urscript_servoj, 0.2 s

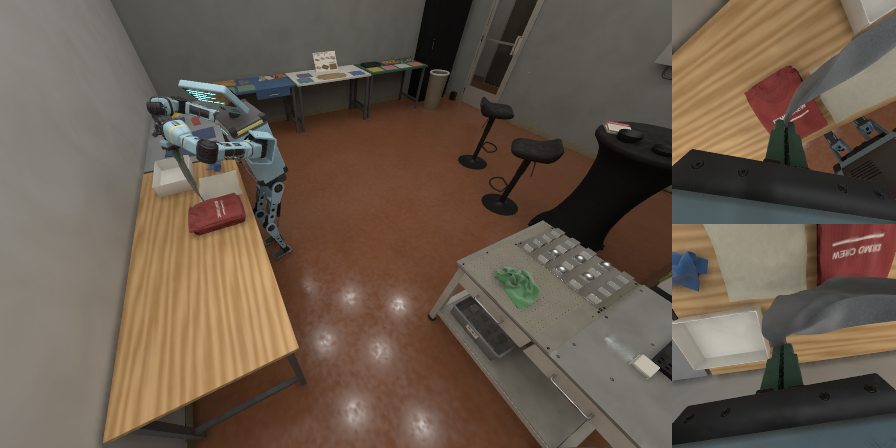R joints 126 36 -86 99 -73 102 72, 444 -167 444, 10 0 -99, 12 99 1, 3. L joints 123 23 -83 93 105 -102 16, 444 79 444, 11 1 -99, -83 -55 -10, 2. Torso joints 502. Base. Camera 451 1637 1187, -41 -56 -72, -80 60 0
servoj([2.1936, 0.6350, -1.5031, 1.7284, -1.2717, 1.7788, 1.2520]) # right
rq_move(248) # right
servoj([2.1533, 0.4014, -1.4481, 1.6246, 1.8322, -1.7845, 0.2788]) # left
rq_move(249) # left
set_torso([0.502])
set_base([0.000, 0.000, 0.0000])

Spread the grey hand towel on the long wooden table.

servoj([2.2083, 0.6408, -1.4860, 1.8178, -1.2056, 1.7869, 1.3475]) # right
rq_move(243) # right
servoj([2.2066, 0.4644, -1.4872, 1.7384, 1.9386, -1.7537, 0.3439]) # left
rq_move(255) # left
